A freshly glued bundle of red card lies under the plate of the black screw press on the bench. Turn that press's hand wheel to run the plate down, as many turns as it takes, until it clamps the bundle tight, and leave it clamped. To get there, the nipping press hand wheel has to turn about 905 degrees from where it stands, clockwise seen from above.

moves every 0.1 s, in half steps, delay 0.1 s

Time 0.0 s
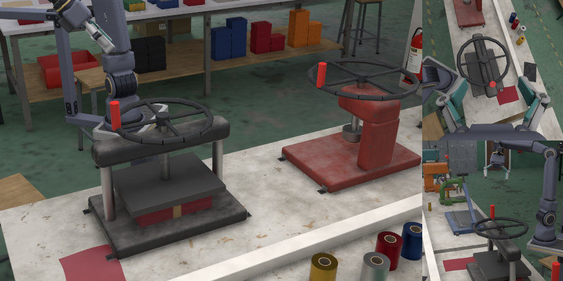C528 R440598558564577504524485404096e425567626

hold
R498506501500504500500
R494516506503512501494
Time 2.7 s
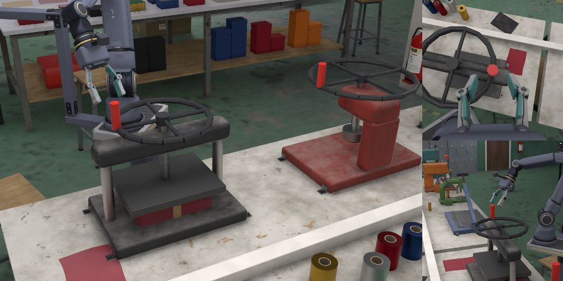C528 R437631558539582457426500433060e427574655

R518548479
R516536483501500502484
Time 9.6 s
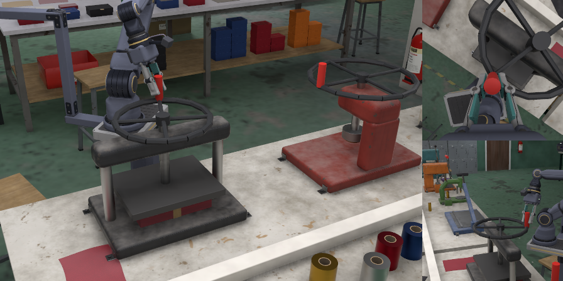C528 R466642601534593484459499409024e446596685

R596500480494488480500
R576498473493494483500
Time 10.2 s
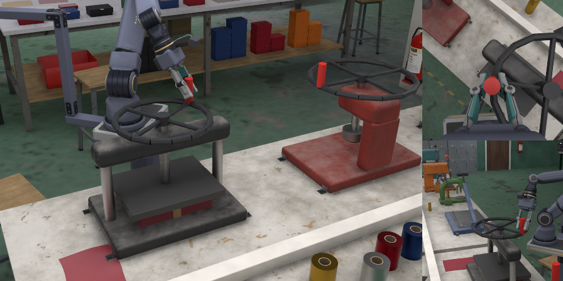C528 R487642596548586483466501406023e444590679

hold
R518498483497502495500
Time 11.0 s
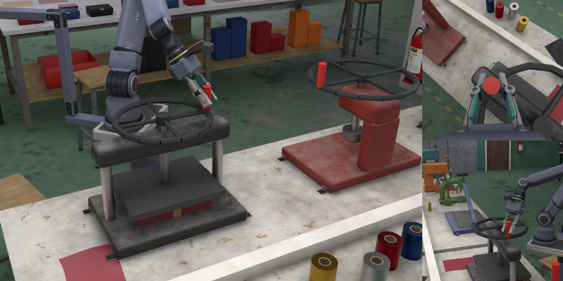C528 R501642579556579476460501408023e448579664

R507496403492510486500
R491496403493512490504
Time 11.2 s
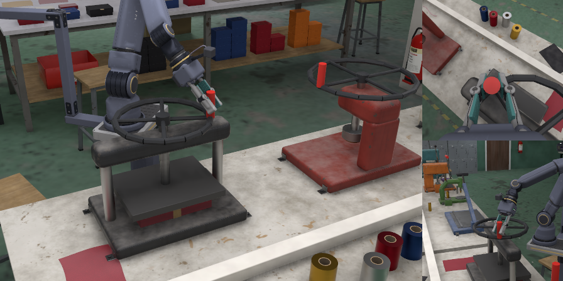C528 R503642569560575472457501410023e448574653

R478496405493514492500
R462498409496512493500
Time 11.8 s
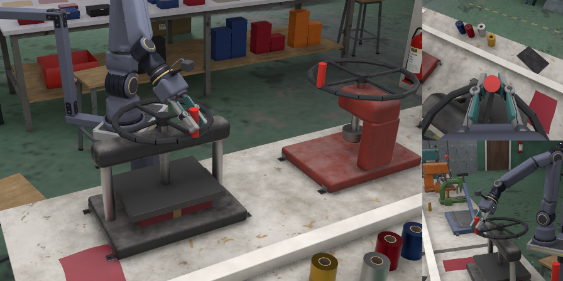C528 R491642542559570460444500417023e441567630

R411498462501514502500
R409500479502512504490
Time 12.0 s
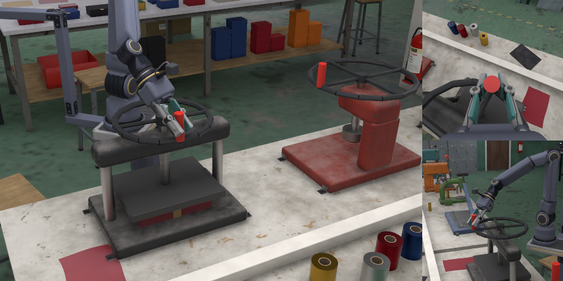C528 R482642536557570457439500420023e440567627

R406500494503512505500
R406500512507512508500
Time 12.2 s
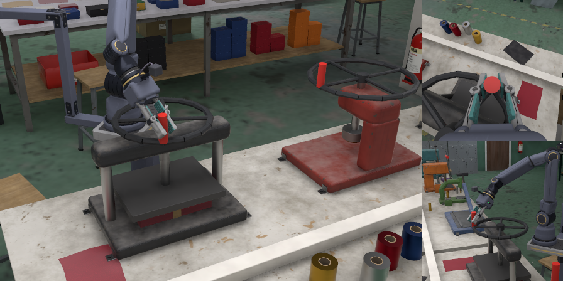C528 R472641535554571455436500423023e440567627

R411500525507512510504
R417502540507510510500
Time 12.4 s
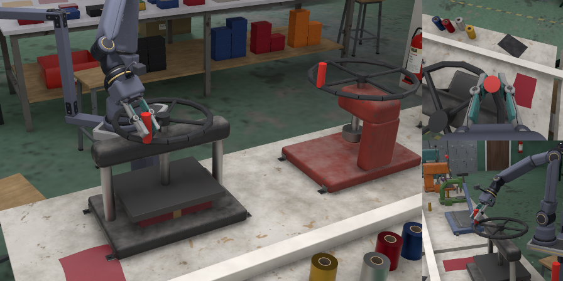C528 R461641536549574454432500427023e441567629

R422502553509508509500e538510536
R433502566513508511500
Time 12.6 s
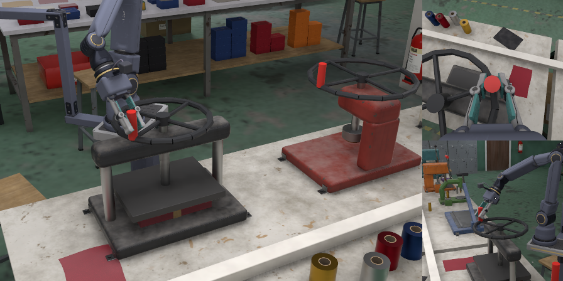C528 R452641541545576453429500430023e443568632

R442502574514508513500
R454502584516504512500
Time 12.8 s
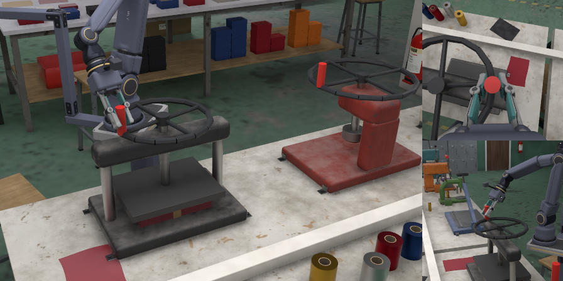C528 R444642548540580455426499433024e449569636

R463502588516504512500
R477504592517500511500
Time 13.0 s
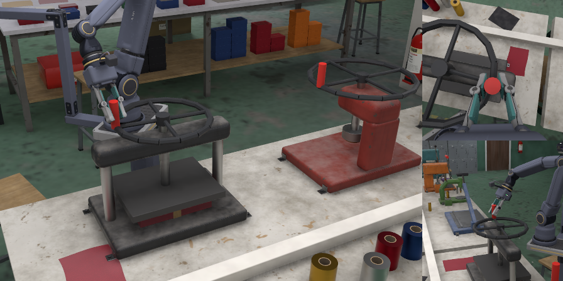C528 R439642557535584458424499435024e454572642

R488504595515498515500
R497504595515494515500
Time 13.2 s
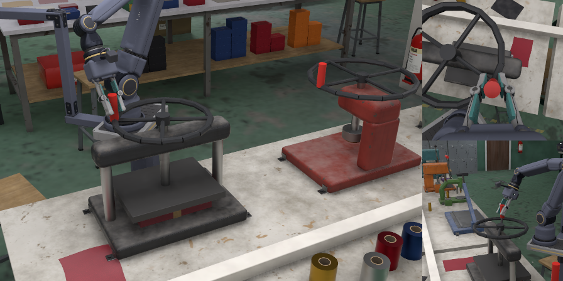C528 R438642567533587463424501435023e460575647

R508504595515488515500
R522502591515482515500
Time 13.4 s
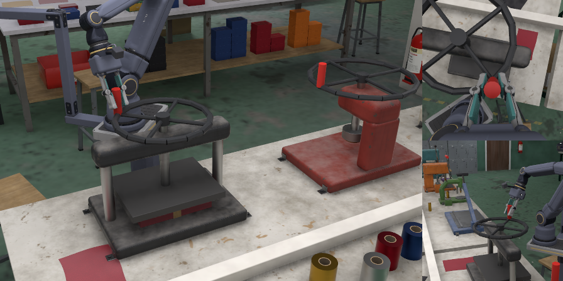C528 R439642578529590467425500433023e466580654

R534502584513476511500
R545502576509468509500
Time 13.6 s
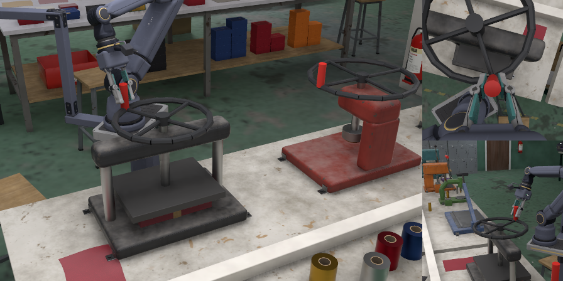C528 R443642587527592472430500429024e471586660

R557502564506464506500
R571502552504462503490
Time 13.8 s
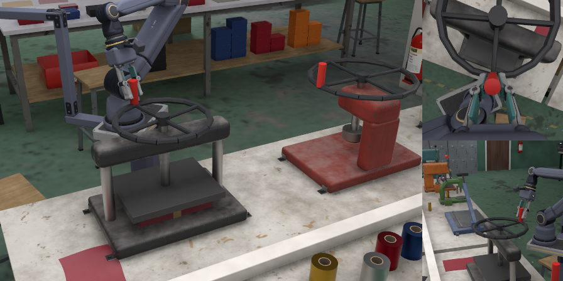C528 R448642594528593478439499421024e473593667

R583502537500462496500
R591500521497468490500
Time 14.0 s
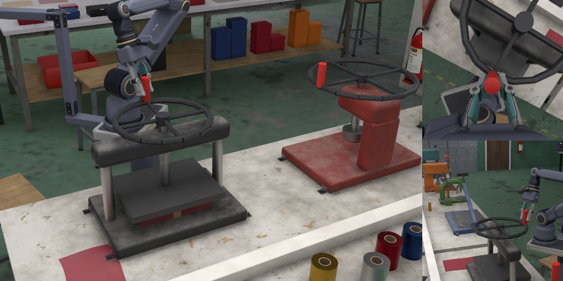C528 R456642599530594482450500414024e474599674

R595500508495474487500
R597500491493480483500
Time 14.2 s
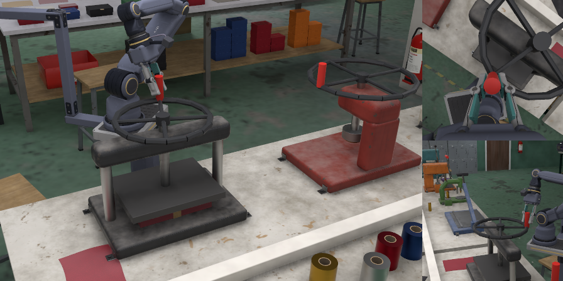C528 R466642601534593484458500409023e473603678

R595498478491488480500
R591498462491496480500e518500488
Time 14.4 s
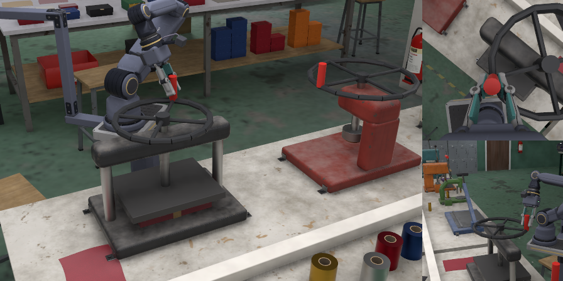C528 R476642600541590485464500407023e473605679

R589498450491498480500e525492475
R579498437492502481500e526482463
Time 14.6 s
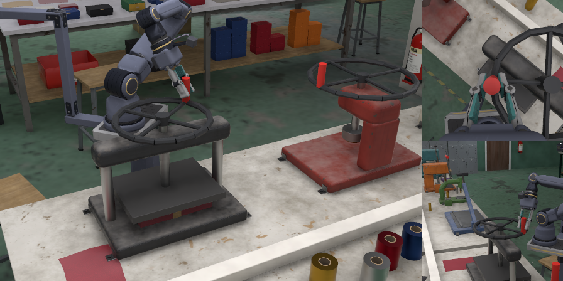C528 R486642596547587483465501406024e475605679

R568496429491504482500e526476456
R556496422490506485500e525474450
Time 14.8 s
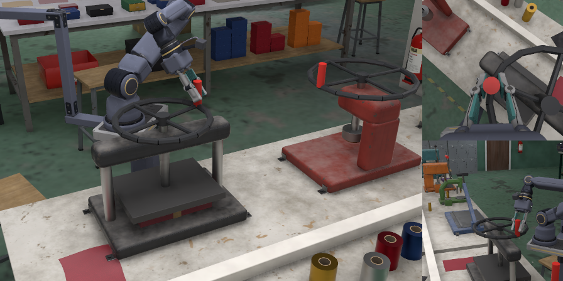C528 R495642589552583481464501407024e478603674

R540496419491508484500e523470442
R528496421492508486500e521470441
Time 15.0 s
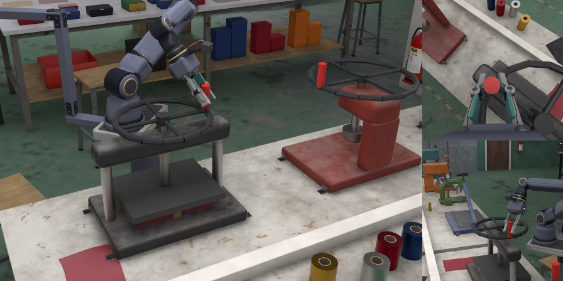C528 R500642581556580477461501408023e481601669

R516496423494506489500e517470439
R505496429493506492500
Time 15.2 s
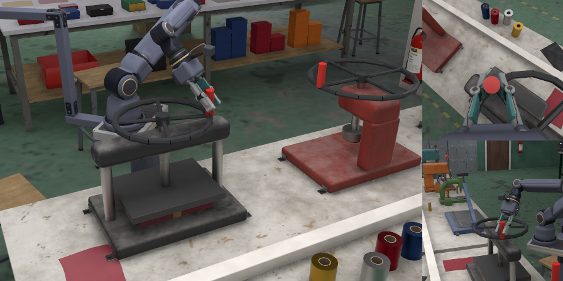C528 R503642573559577474458501409023e483598663

R496496434493508492504
R490496439494508494500
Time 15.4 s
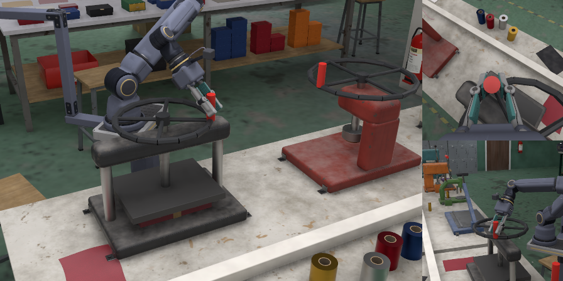C528 R503642566560574471456501410023e485595656

R487498446495506496490e505480450
R483498452496506497500e503484455
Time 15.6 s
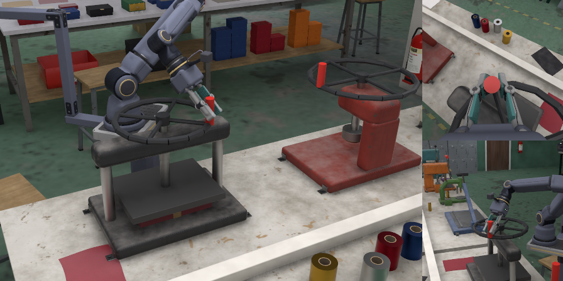C528 R503642559561573468453500412023e485592651

R483498459499504498500e500484462
R482498467499504498500e498486467
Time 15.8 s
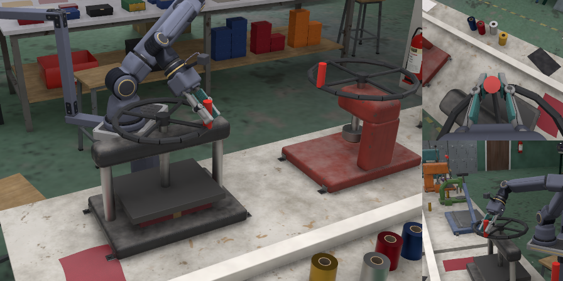C528 R501642555561572466451500413023e486591647

R482498471497504499500e499490473
R484498475497504499500
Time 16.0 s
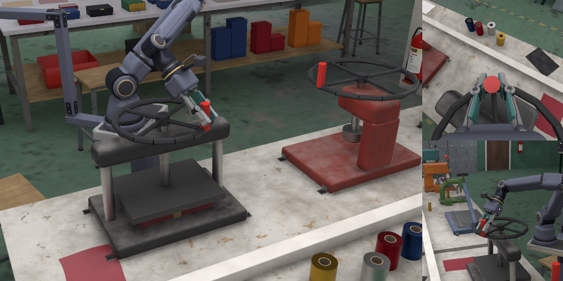C528 R500642552561571465450501413023e486589643

R484498479497504499500
R487498484
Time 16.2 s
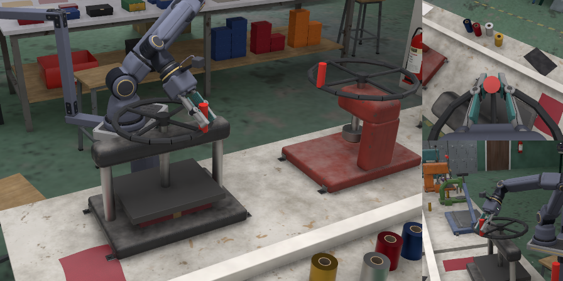C528 R499642550561571464449501414023e486589641

hold
hold
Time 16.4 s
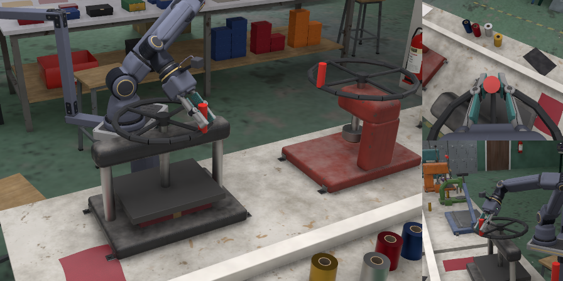C528 R499642550561570464448501414022e486589640

R494498497498500501540
R499498503499498503540
R503498510499498503540
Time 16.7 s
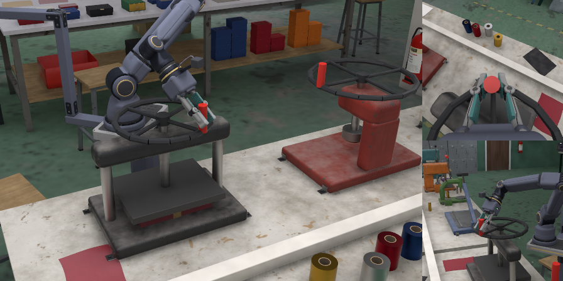C528 R499642550561570464448501414022e486589641

R504498512498498501540
R502498508500498500540
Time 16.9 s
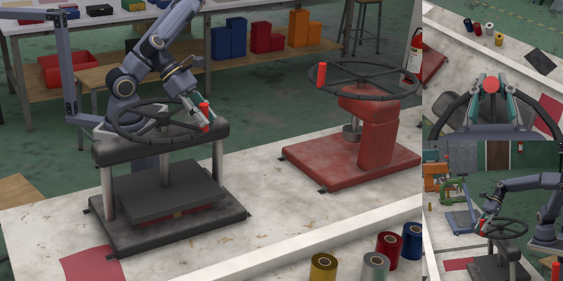C528 R499642551561571465449500414028e486589642

R501500502500500500540
R500500500
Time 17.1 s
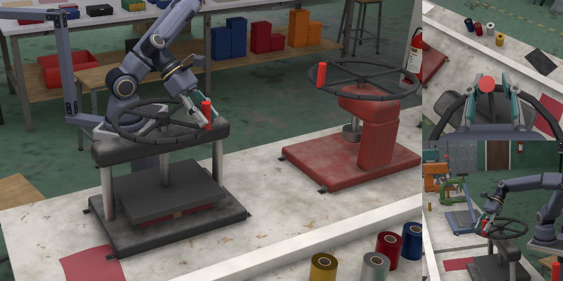C528 R500641552561571465450500413042e485589643

hold
hold
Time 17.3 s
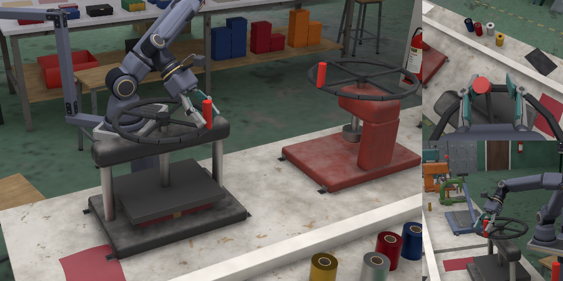C528 R500641552561571465450500414059e485589643

hold
hold
